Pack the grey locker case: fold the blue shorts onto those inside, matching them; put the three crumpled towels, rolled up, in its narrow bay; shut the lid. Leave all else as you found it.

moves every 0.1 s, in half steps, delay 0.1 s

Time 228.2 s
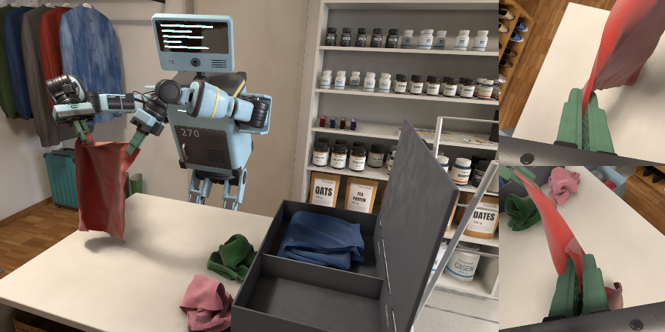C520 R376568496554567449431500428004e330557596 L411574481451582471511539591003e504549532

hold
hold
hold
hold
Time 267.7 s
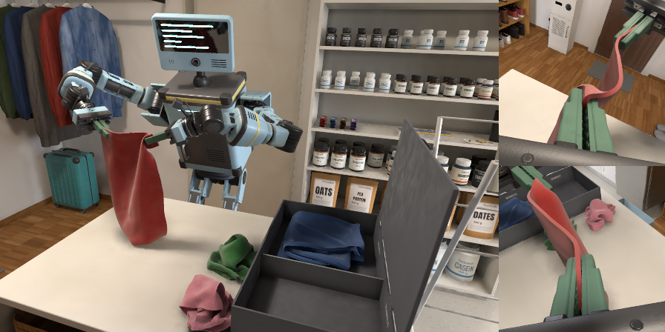C520 R387567511570546446440499420003e326529614 L420570499406535502502499600003e536571535

R513488525510494511500e506484506 L507510523500508519500
R515484527508492512500e508482506 L506508525501510521500
R515490527509492514500e509482503 L507512527502510520500
R515488527511492513500e509484501 L509512527502510520500
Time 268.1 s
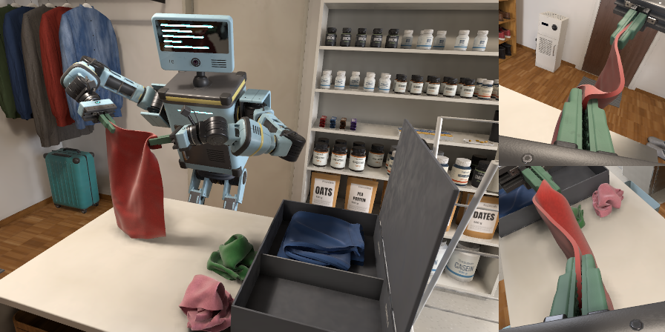C520 R390564517568556453444499417003e328524616 L421571504403521508508499600003e539581537

R515488527511492513500e510486499 L509512527501510523500
R514490525509492514500e508490499 L507514527501510523500
R514488525509492514500e510490497 L507512527503508522500
R514486525507492515500e510490497 L507512527505508522500
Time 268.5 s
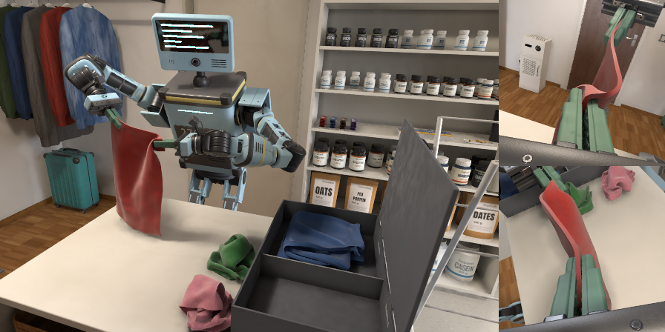C520 R393562523564566461448500414003e329521617 L423574510401505515515500599003e540592541

R516490522507494515500e509492495 L506514525505508522500
R517490520506494513500e508494493 L508514525505506522500
R518490517506494513500e512492492 L508512525505506522500
R518492517506494513500e514492491 L506514523505506522500
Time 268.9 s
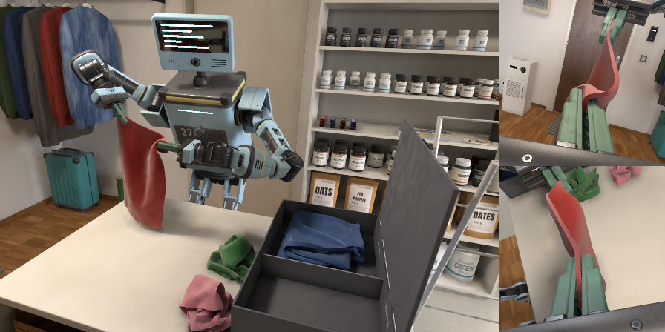C520 R396559528559574468452499412003e331519616 L425577516403488519520499598003e540604546

R518490517506492513500e514490491 L505514522504506520500
R518490515506492511500e516488491 L505514522504506520500
R517492513506494511500e516490491 L507514521504506520500
R517494513506496511500e515494489 L504516520504506518500
